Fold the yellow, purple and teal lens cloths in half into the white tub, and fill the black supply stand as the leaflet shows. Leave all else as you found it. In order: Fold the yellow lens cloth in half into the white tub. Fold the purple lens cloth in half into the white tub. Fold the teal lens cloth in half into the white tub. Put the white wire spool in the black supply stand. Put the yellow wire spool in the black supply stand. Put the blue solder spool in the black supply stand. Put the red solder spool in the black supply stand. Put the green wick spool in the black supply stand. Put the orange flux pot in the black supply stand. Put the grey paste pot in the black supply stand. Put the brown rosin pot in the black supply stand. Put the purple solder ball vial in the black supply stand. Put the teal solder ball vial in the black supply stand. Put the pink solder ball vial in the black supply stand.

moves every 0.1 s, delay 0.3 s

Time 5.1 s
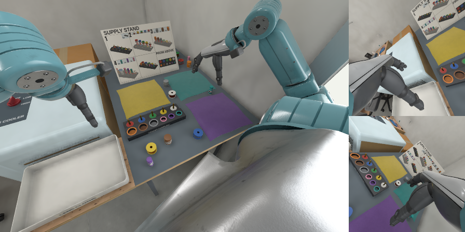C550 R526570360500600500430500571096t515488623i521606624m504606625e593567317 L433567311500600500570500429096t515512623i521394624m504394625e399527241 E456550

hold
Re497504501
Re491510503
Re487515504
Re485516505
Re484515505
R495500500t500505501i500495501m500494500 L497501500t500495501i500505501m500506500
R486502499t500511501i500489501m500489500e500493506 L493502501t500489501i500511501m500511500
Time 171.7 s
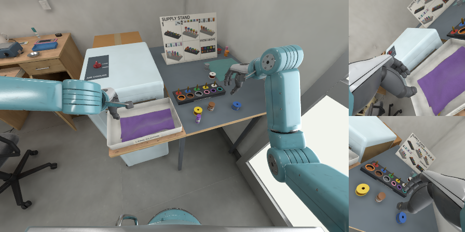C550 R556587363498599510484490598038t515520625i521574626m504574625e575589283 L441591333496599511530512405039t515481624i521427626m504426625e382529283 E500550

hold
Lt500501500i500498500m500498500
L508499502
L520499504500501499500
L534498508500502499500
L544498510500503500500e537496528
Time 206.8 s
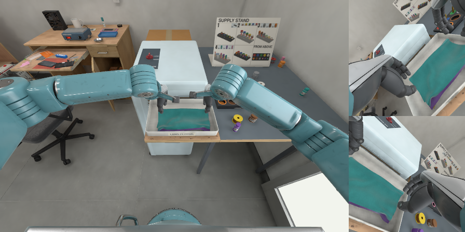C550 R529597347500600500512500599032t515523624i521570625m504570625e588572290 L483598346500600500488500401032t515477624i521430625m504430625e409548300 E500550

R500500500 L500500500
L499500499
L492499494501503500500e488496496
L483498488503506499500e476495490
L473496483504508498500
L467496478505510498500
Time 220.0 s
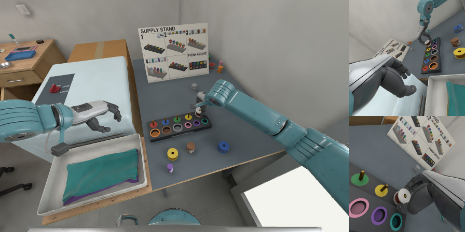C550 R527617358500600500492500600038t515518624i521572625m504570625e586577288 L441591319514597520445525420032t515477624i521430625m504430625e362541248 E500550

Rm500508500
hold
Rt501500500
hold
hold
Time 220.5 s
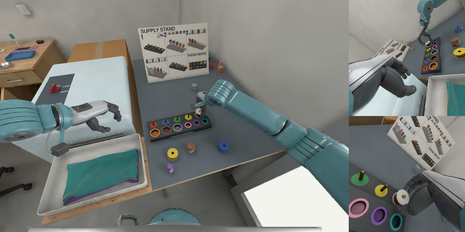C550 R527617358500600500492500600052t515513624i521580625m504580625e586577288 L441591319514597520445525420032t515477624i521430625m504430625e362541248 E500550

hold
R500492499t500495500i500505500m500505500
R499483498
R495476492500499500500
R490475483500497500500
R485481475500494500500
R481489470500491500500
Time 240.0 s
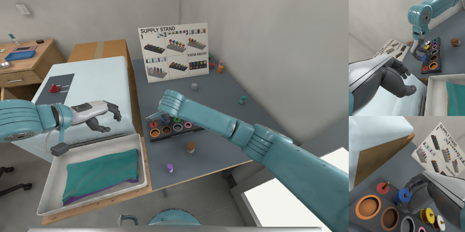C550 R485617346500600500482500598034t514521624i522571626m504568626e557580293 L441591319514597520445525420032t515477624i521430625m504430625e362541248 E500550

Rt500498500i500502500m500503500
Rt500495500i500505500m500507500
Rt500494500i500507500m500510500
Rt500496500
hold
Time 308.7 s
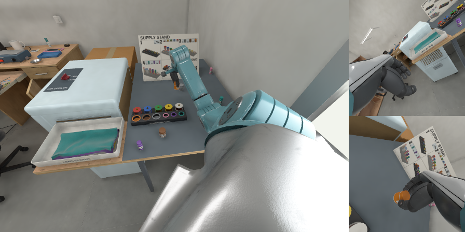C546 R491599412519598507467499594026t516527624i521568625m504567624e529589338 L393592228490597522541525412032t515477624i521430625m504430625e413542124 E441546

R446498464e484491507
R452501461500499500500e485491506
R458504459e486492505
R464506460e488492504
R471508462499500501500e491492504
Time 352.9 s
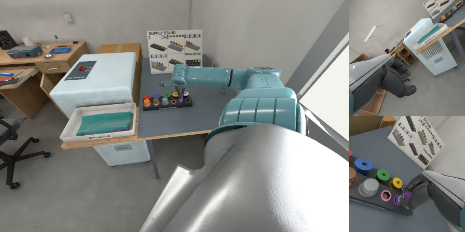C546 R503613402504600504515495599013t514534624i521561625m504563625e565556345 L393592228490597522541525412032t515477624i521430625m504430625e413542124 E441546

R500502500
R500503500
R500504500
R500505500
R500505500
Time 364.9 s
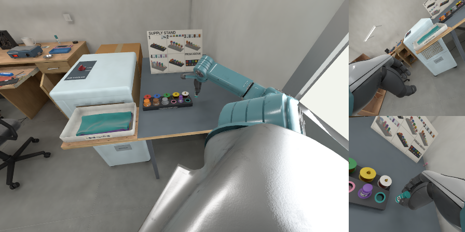C546 R523608405500600500519499598013t514533624i522562625m504560625e574568333 L393592228490597522541525412032t515477624i521430625m504430625e413542124 E441546

R489506498
R493504499
R495502500
hold
hold
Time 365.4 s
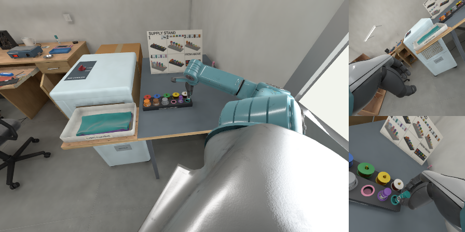C546 R515611404500600500517500598013t514534624i521562626m504560625e571566337 L393593228490597522541525412032t515477624i521430625m504430625e413542124 E441546

hold
R500501499501500500500
R500502498503500501500
R500502497504500501500
R500502498503500500500
hold
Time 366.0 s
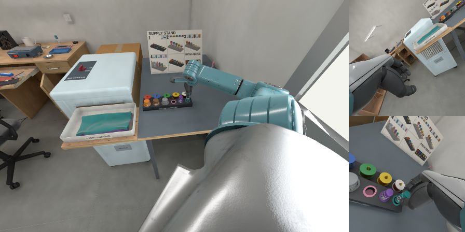C546 R514612404500600501517499598013t514534624i521562626m504560625e571567336 L393593228490597522541525412032t515477624i521430625m504430625e413542124 E441546

R500502500
hold
hold
hold
hold
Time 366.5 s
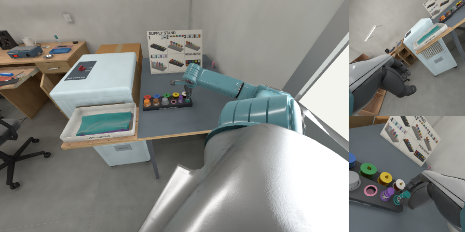C546 R514613403500600505517495598013t514534624i521562626m504560625e572568335 L393593228490597522541525412032t515477624i521430625m504430625e413542124 E441546

R500500501
hold
R500501501
R500502500
R500503500
R500503500
R501504500
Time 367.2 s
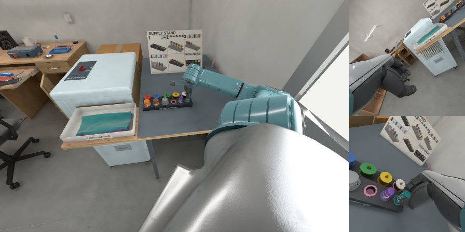C546 R514613403500600505517495598013t514534624i521562626m504560625e572568335 L393593228490597522541525412032t515477624i521430625m504430625e413542124 E441546

R500505500
R500505500
R500504500
R500504499
hold
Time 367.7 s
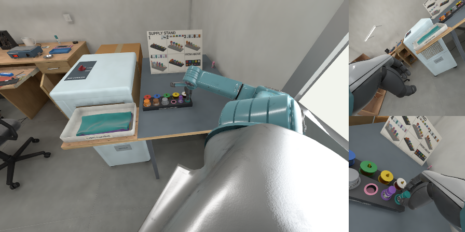C546 R515616403500600505517495598013t514534624i521562626m504560625e571568335 L393593228490597522541525412032t515477624i521430625m504430625e413542124 E441546

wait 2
Rt501505499i500495499m500499500
Rt500499500i500499500m500499500
Ri500501500m500501500
Rt500499500i500502500m500502500
Rt500499500i500503500m500503500
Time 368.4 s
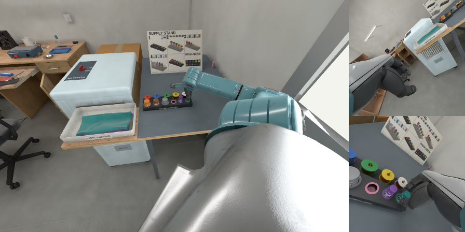C546 R515617403500600505517495598014t514533624i522563626m504560625e571569335 L393593228490597522541525412032t515477624i521430625m504430625e413542124 E441546

Rt500497500i500503500m500504500
Rt501494500i500505500m500506500
Ri500503499
hold
hold
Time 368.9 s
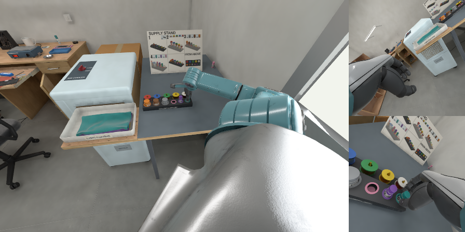C546 R515617403500600505517495598022t514529624i522567626m504565625e571569335 L393593228490597522541525412032t515477624i521430625m504430625e413542124 E441546

hold
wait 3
R500494500
R500488500
R500485500
R500485500
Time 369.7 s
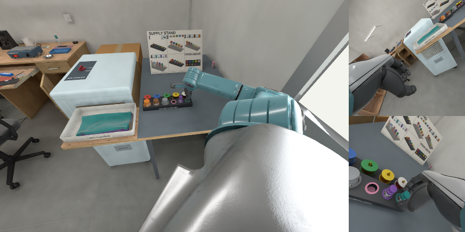C546 R515616403500600505517495598027t515526624i522568625m504568625e572569335 L393593228490597522541525412032t515477624i521430625m504430625e413542124 E441546

R500485501
R500486500
R500492500
R500497500
hold
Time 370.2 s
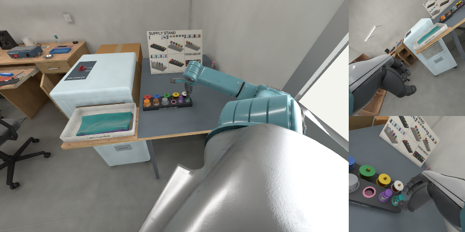C546 R515608403500600505517495598027t515526624i522568625m504568625e572567336 L393593228490597522541525412032t515477624i521430625m504430625e413542124 E441546

hold
hold
R501498502501500500500
R504494507502499499500
R509489514503497498500e497509498
R514485519504496497500e493518496
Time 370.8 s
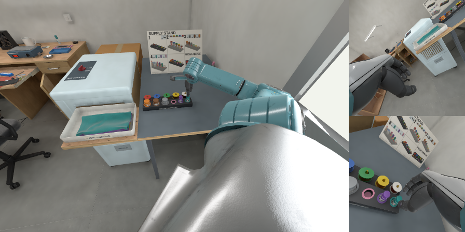C546 R515606404500600506517494598027t515526624i522568625m504568625e572567336 L393593228490597522541525412032t515477624i521430625m504430625e413542124 E441546

R519483522504496495500e489523495
R524483523504496494500e484525495
R527488521502495493500e480527495
R528495517500495493500e476527496
R526502512498494493500e472526497
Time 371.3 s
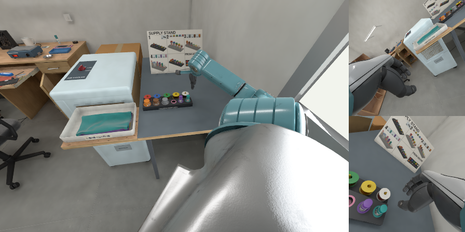C546 R523599414506599512510488599027t515526624i522568625m504568625e567576334 L393592228490597522541525412032t515477624i521430625m504430625e413542124 E441546

R522509508496493493500e469524498
R516513504494493493500e468519499
R510516501494492495500e470515500
R505515500494492496500e474511500
R501512499495494497500e480507500
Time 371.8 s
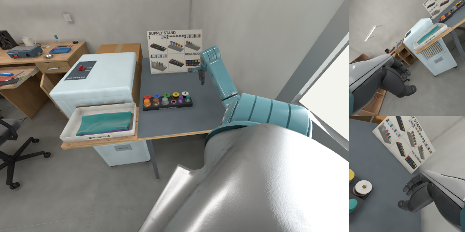C546 R536600420516598507497493600027t515526624i522568625m504568625e552588333 L393592228490597522541525412032t515477624i521430625m504430625e413542124 E441546

R499507499497497498500e488504500
Re495502499
hold
hold
R500500500
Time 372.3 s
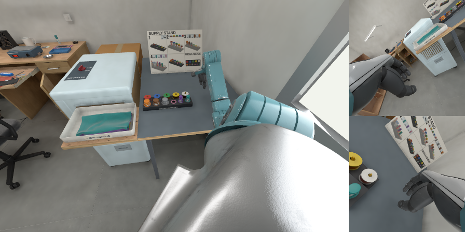C546 R537606419520598502488500599027t515526624i522568625m504568625e543592333 L393592228490597522541525412032t515477624i521430625m504430625e413542124 E441546

B500499500
B501495500
B503486500
B505476500
B506466500
B508457500
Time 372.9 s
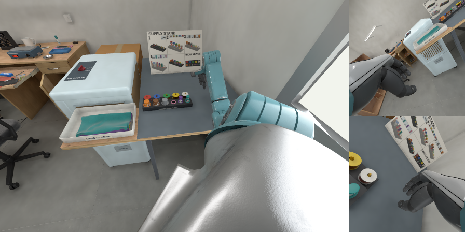C546 R537605419520598502489500599027t515526624i522568625m504568625e543592332 L393593228490597523541525412032t515477624i521430625m504430625e413542123 E441546

B510450500
B511444499
B511439499
B512436500
B512436500
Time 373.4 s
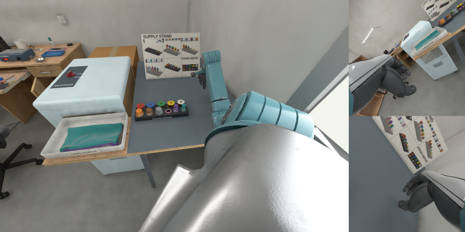C546 R537606419520598502489500599027t515526624i522568625m504568625e542592329 L393593228490597523541525412032t515477624i521430625m504430625e412542121 E441546

B512437500
B512439500
B511443500
B510448499
B509455499
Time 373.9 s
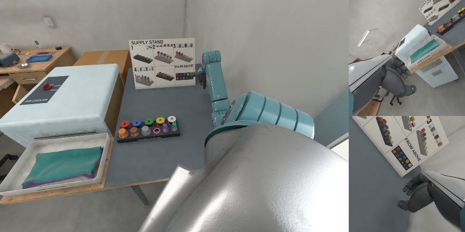C546 R537606419520598502489500599027t515526624i522568625m504568625e543592333 L393592228490597522541525412032t515477624i521430625m504430625e413542124 E441546

B507464500
B505473500
B503483500
R500499499 B501493500
hold
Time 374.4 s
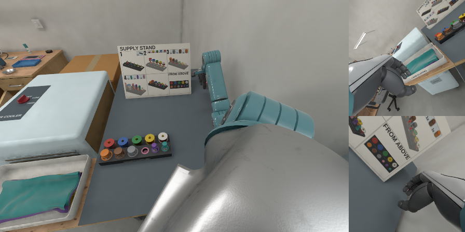C546 R537606419520598502489500599027t515526624i522568625m504568625e543592331 L393592228490597522541525412032t515477624i521430625m504430625e413542123 E441546

hold
R502500506t500495500i499505500m500505500 B500499500
R504501513
R505502518
R505501519
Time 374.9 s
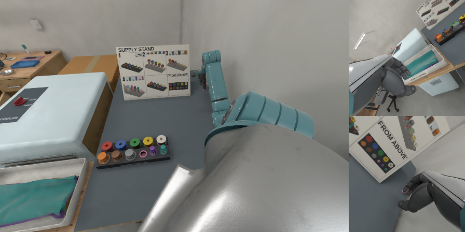C546 R538606420520598502489500599029t515525624i522569625m504569625e543591333 L393593228490597523541525412032t515477624i521430625m504430625e413542124 E441546

R506501520
R507503521
R507504520
R507505519
R506507517
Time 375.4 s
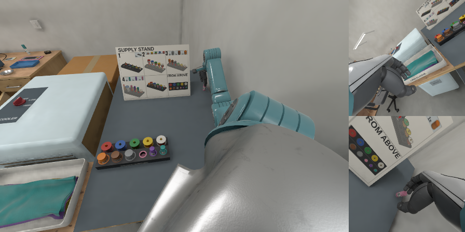C546 R541607432520598501489501599037t515521624i521573625m504573625e543584339 L393592228490597522541525412032t515477624i521430625m504430625e413542124 E441546

R506510514
R505510510
R503507506
R501504503
hold
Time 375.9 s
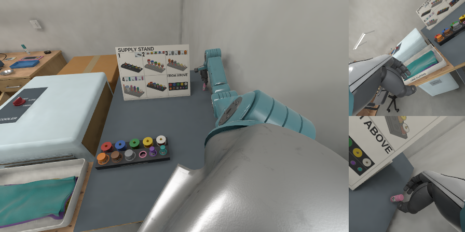C546 R544611439520598502489501599037t515521624i521573625m504573625e542578344 L393592228490597522541525412032t515477624i521430625m504430625e413542124 E441546

hold
hold
R501503500
R502506501
R502508501
R502508501
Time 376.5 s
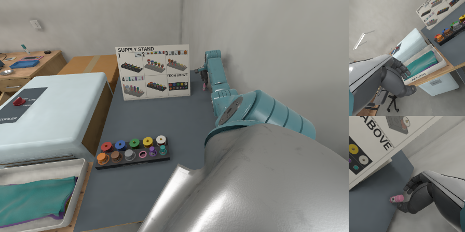C546 R544612440520598502489500599037t515521624i521573625m504573625e542578345 L393592228490597522541525412032t515477624i521430625m504430625e413542124 E441546

R501509500
R500509500
R500508500
R500508500
R501506500
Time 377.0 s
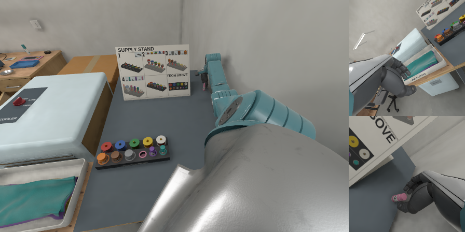C546 R545617440520598502489500599037t515521624i521573625m504573625e542578344 L393592228490597522541525412032t515477624i521430625m504430625e413542124 E441546

R500504500
R500502500
hold
hold
hold
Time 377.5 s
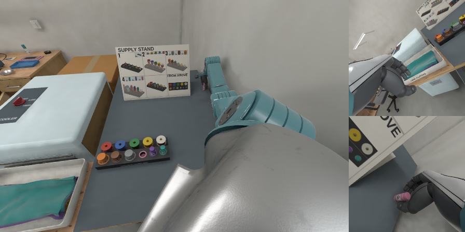C546 R545620440520598502489500599037t515521624i521573625m504573625e541579344 L393592228490597522541525412032t515477624i521430625m504430625e413542124 E441546

Rt500506500i500495500m500494500
Rt500512500i500490500m500489500
Rt500512500i500489500m500488500
Rt500507500i500490500m500495500
Rt500503500i500496500m500495500
Rt500501500i501500500m500499500
Rt501505498i500498499m500498499
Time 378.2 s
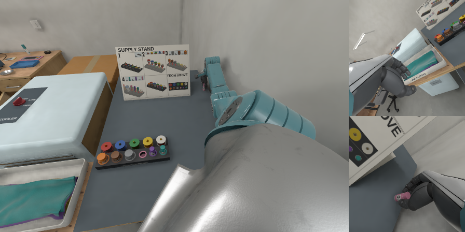C546 R545620440520598502489500599016t515532625i521563625m504562625e542579344 L393592228490597522541525412032t515477624i521430625m504430625e413542124 E441546

Rt501510497i500496498m500498498
Rt501506498i499496499m500499499
Rt501506499i500495499m500497500
Rm500497500
hold
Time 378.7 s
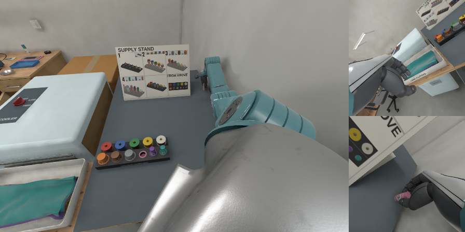C546 R545620440520598502489500599014t515533624i521563625m504560625e542579344 L393592228490597522541525412032t515477624i521430625m504430625e413542124 E441546

hold
hold
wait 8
R500499500
R500497500
R499494500
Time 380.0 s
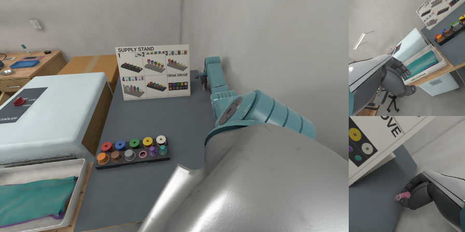C546 R545620440520598502489500599013t515533624i522562625m504559625e542579344 L393592228490597522541525412032t515477624i521430625m504430625e413542124 E441546

R498492499
R496487496
R494483491
R492484486
R492489482t500507498i499495498
